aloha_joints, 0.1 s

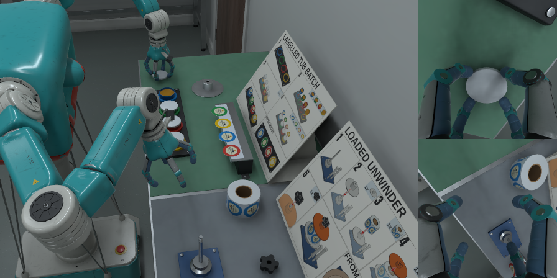R joints 41 81 -24 135 79 -96 131, 384 -349 157, 31 -6 -95, 29 -95 15, 93, tips 0 -53 123, 53 0 123, 0 53 123, -53 0 123. L joints 103 70 -124 116 -85 50 -56, 401 319 20, -1 0 -100, -39 -92 0, 57, tips 0 34 123, 36 0 123, 0 -36 123, -35 0 123. Torso joints 390. Base. Camera 332 -1064 883, 14 74 -66, 98 -18 2
[1.801, 1.224, -2.162, 2.029, -1.484, 0.870, -0.972, 0.45, 0.000, 0.034, 0.123, 0.036, 0.000, 0.123, 0.000, -0.036, 0.123, -0.035, 0.000, 0.123, 0.721, 1.412, -0.412, 2.358, 1.379, -1.679, 2.290, 0.74, 0.000, -0.053, 0.123, 0.053, 0.000, 0.123, 0.000, 0.053, 0.123, -0.053, 0.000, 0.123, 0.390, 0.000, 0.000, 0.000]

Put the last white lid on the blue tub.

[1.868, 1.254, -2.126, 2.056, -1.417, 0.946, -0.987, 0.33, 0.000, 0.032, 0.123, 0.034, 0.000, 0.123, 0.000, -0.033, 0.123, -0.032, 0.000, 0.122, 0.721, 1.412, -0.412, 2.358, 1.378, -1.679, 2.290, 0.74, 0.000, -0.053, 0.123, 0.054, 0.000, 0.123, 0.000, 0.053, 0.123, -0.054, 0.000, 0.123, 0.390, 0.000, 0.000, 0.000]
